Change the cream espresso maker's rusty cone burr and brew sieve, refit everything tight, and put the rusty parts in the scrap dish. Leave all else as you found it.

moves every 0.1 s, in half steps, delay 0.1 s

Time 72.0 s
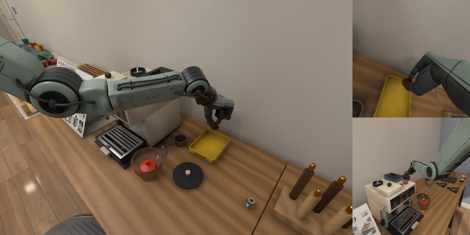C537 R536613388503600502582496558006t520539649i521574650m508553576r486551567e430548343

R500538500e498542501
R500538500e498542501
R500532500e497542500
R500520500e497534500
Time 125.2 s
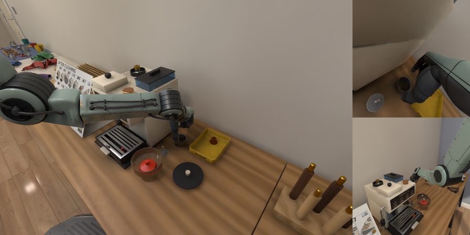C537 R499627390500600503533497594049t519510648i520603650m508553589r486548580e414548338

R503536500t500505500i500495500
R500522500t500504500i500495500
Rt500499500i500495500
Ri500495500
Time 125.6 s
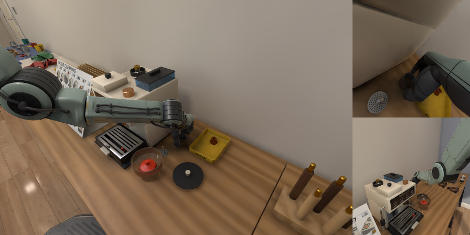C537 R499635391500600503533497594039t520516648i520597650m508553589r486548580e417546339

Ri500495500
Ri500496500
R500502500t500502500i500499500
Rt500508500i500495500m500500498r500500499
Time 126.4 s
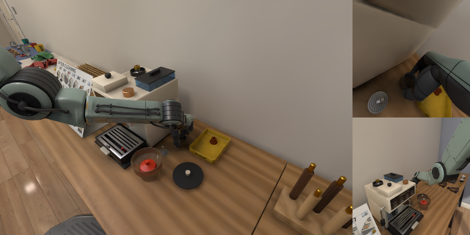C537 R499635391500600503533497594034t519518649i520589650m508553586r486548576e417546339

Rr500500497
Rm500500496r500501497
Rm500500496r500501497
R500498500
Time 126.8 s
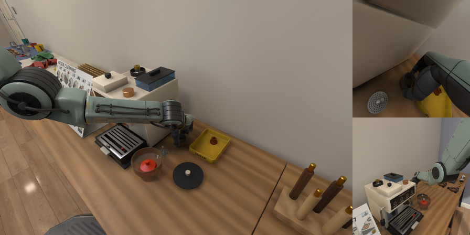C537 R499635391500600503533497594033t520519649i520589650m508553582r486549572e417546339

R500488500m500500497r500501497
R500476500
R500458500500502500500m500501498r500501498
R500440500
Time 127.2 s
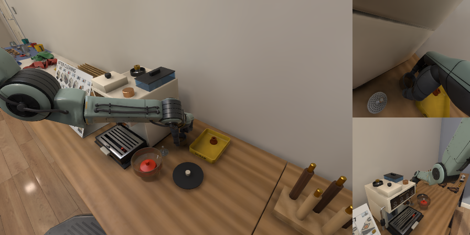C537 R499634391500600503533497594033t520519649i520589650m508553578r486550569e416547338

R498420501500502500500t500516498m500501499r500501499
R498404501500504500500
R497396503498506501500
R495392504498506501500
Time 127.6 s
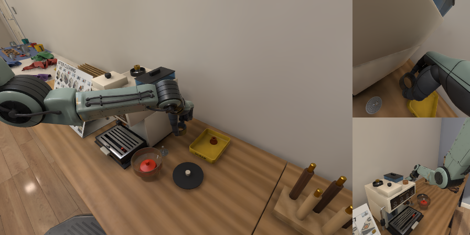C537 R499616391501600503535497594034t519519649i520589650m508554576r486551568e410550337

R492392506501506502500
R494390508501508502500
R492390509498508501500
R489390512498508501500
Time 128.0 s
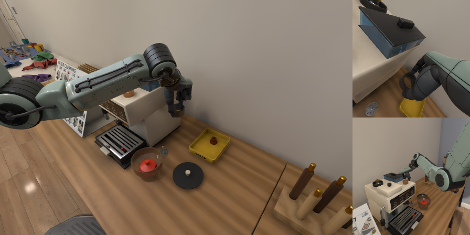C537 R498592392501600503540496592034t519519649i520589650m508554576r486551568e408551337

R487390516501508502500
R484392519501508502500
R480394522498508501500
R475396529498508501500
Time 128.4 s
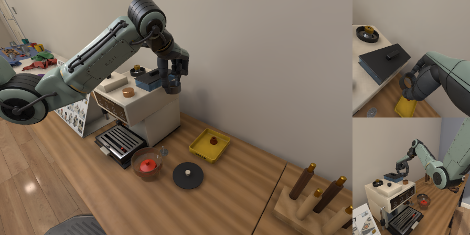C537 R495568395501600503546496589034t519519649i520589650m508554576r486551568e411549340

R467402536501510502500
R460408542501510502500
R450424553498508501500
R443446559498506501500
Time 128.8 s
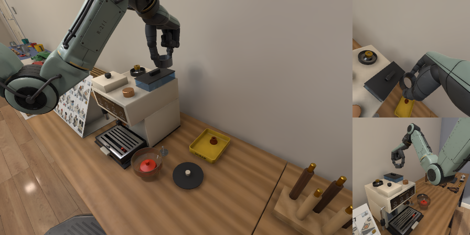C537 R488547402501600503552496585034t519519649i520589650m508554576r486551568e415546346

R436476567500506500500
R430502572500508500500
R429526571501506502500
R432544568501504502500
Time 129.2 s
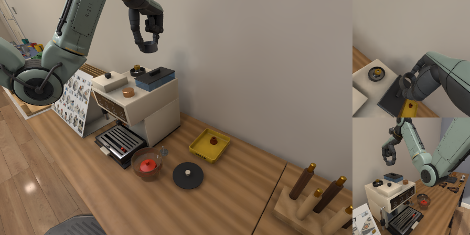C537 R474541416502600502557497582034t519519649i520589650m508554576r486551568e410546355

R440558562500506500500
R446564554
R457556542501502502500
R471544530501502502500
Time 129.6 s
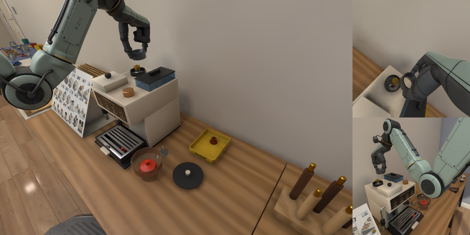C537 R460553430502600502560498580034t519519649i520589650m508554576r486551568e397551356

R485542516
R495544504502500499500
R499528498
R502508499
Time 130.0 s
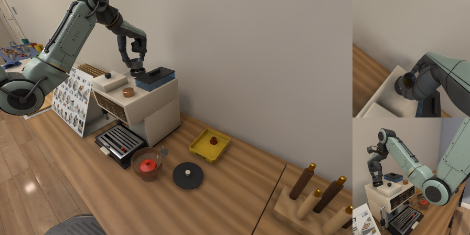C537 R456563434501600502561498579034t519519649i520589650m508554576r486551568e392554354

hold
hold
hold
R500500500
R500502500
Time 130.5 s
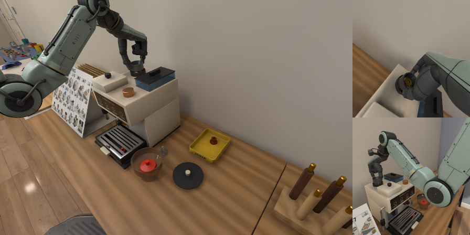C537 R456564434501600503561497579034t519519649i520589650m508554576r486551568e391554353

R500506500
R500508500
R500510500
R500510500
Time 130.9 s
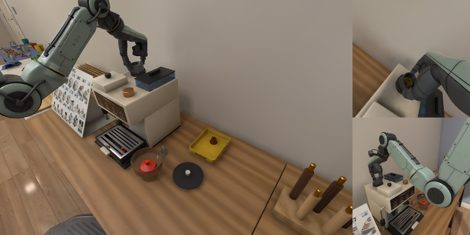C537 R456566434501600503561497579034t519519649i520589650m508554576r486551568e391554352

R500510500
R500510500
R500510500
R500508500
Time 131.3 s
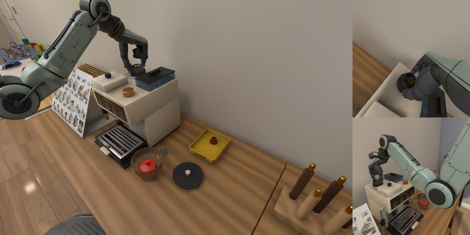C537 R456568434501600503561497579034t519519649i520589650m508554576r486551568e390555352

R500500500
hold
R501500502
hold
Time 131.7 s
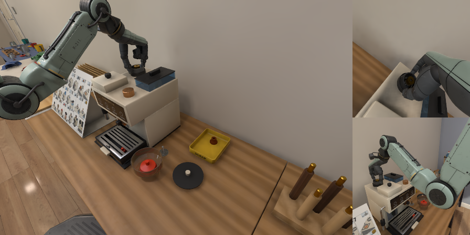C537 R456569434501600503561497579034t519519649i520589650m508554576r486551568e390555351

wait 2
Rt501515498i502485498
R500502500t501507499i501493499
Rt500499500i499500500
Ri500501500
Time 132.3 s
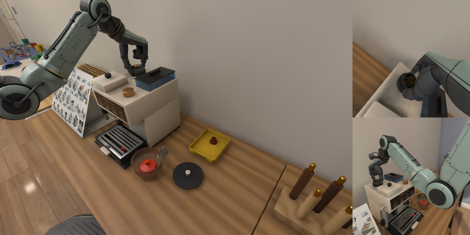C537 R456569434501600503561497579035t519518649i520589650m508554576r486551568e390555351

R500498500
R500482500t501500500i500501500
R502466499t500499500i500501500
R508454491t500495500i500506500m500500501r500499501
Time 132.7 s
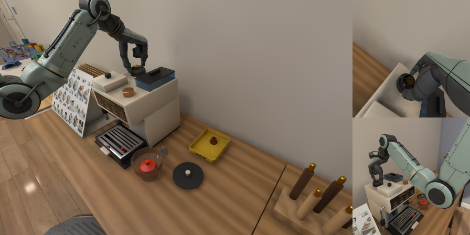C537 R456566434501600503561497579037t519517649i519591650m508554576r486551568e390554352

R516452479t500493500i500510500m500499506r500498506
R528456458t500491500i500512500m500500507r500497508
R539462435t500490500i500511500m500500507r500498508
R542472417t500489500i500511500m500500507r500500506
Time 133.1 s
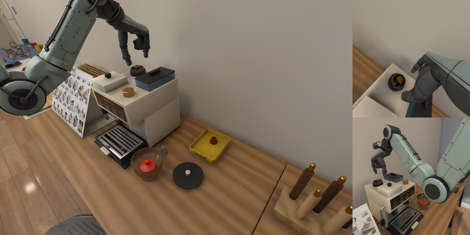C537 R460557429502600503561497579048t519510649i519601650m508553581r487549573e395553353

R542484407t500489500i500511500m500499506r500500504
R536498404t500489500i500511500
R532506402t500490499i500510499
R525516400t500492499i500508499m500500501
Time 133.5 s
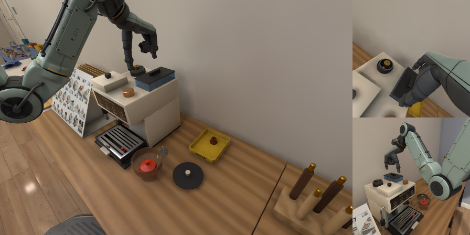C537 R470554407501600503561496579072t519494649i519617650m508553589r487548579e398553346

R520524399t500496499
R512534403
R506542405
R502550409
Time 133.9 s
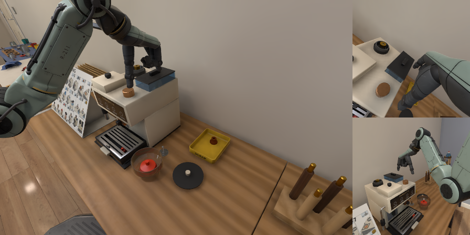C537 R474560385501600503561496579080t519489648i519624649m508553589r487548579e395556336

R498558415
R495568420
R490574427
R490582435496500501500
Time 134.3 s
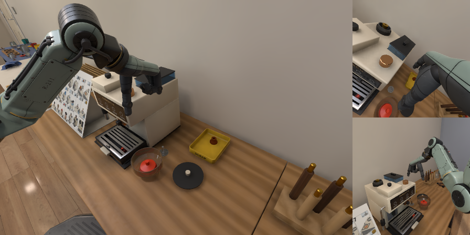C537 R473573366501600503561497579080t519489648i519624649m508553589r487548579e385559328

R489586447
R488594455
R490596464
R491596474
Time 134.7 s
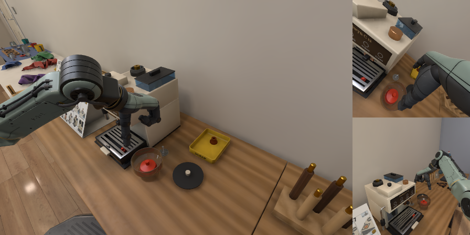C537 R471593355501600502561498579080t519489648i519624649m508553589r487548579e375561326

R493592482
R495574491
R500548497
R500524500
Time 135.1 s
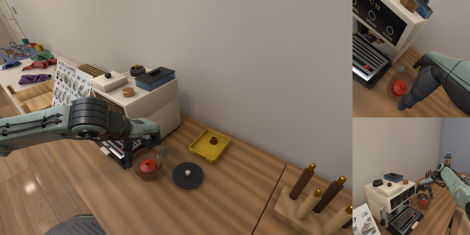C537 R470610351500600502561498579080t519489648i519624649m508553589r487548579e369561325

hold
hold
hold
R500500500
hold
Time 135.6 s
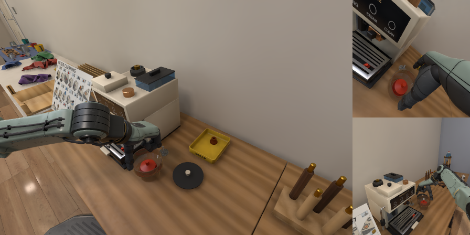C537 R470613351501600502561498579080t519489648i519624649m508553589r487548579e369561325

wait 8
R500520500t500502501i500498501
R502540499t501499500i501501500
R500544500t501498500
R500534500i500503499
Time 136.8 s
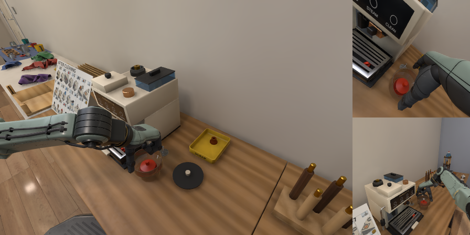C537 R470616351501600502561498579079t519489648i519623649m508553589r487548579e369561325

R500520500
hold
hold
Rt499503501i500498501
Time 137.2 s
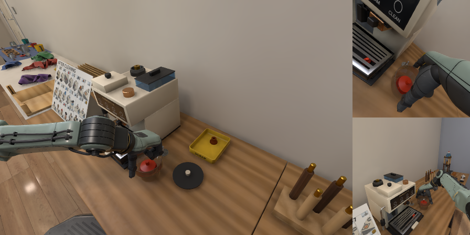C537 R470622351501600502561498579084t520486647i520625648m508553589r487548579e369561325

R500502500i500495501
Rt500502501i500496501
Rt500505502i500494502
R500502500t501517504i500484504m500500497r500501498
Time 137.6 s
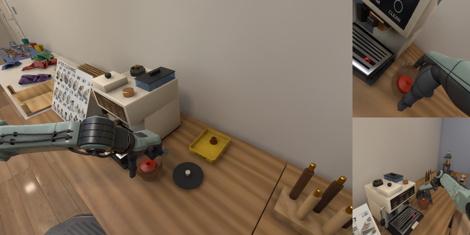C537 R470622351501600501561498579080t519488648i520622649m508553589r487548579e369561325

Rt501528505i501472505m500500496r500500496
Rt500531504i501468504
Rm500500496r500500497
Rm500500496r500500497
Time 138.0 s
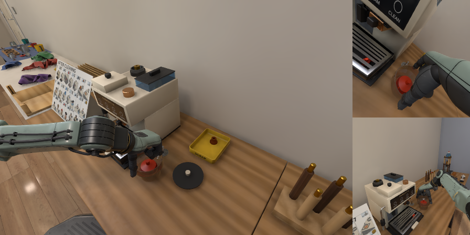C537 R470622351501600502561498579077t519490648i520619650m508553586r487548576e369561325

R499504498r500500497
Rm500500496r500501497
Rr500501497
Rm500500496r500501497
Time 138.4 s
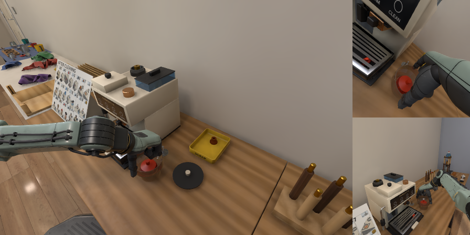C537 R470622351501600502561498579075t519491649i520619650m508553581r487549572e369561325

hold
R499502498m500501497r500501497
R499492498
R500478500
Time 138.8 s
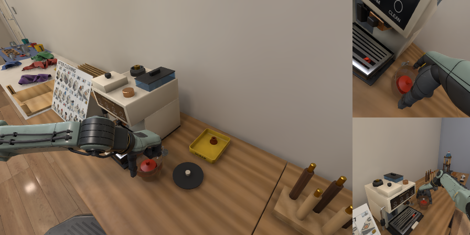C537 R470622351501600502561498579076t519491649i520619650m508553577r486550569e369561325

R501460502t501529504r500501499
R503442503
R508420506
R515404511
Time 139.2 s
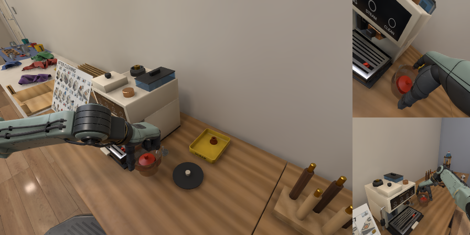C537 R470612352501600501561498579076t520491649i520619650m508554576r486551567e369561325

R523398517
R528400524
R532402528501500502500
R536404533
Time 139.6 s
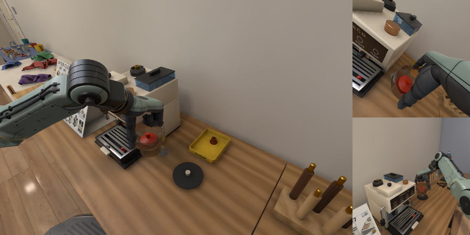C537 R474593355501600501561498579076t520491649i520619650m508554576r486551567e377560326

R538408539
R540410544
R541414549
R540416553
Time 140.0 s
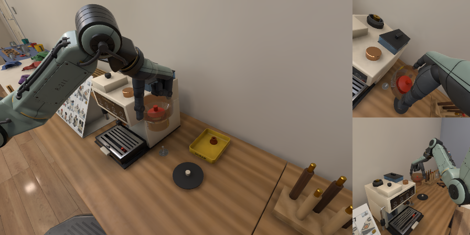C537 R484570365501600502561498579076t520491649i520619650m508554576r486551567e393557328

R539420559
R536422564
R531424571
R527428575
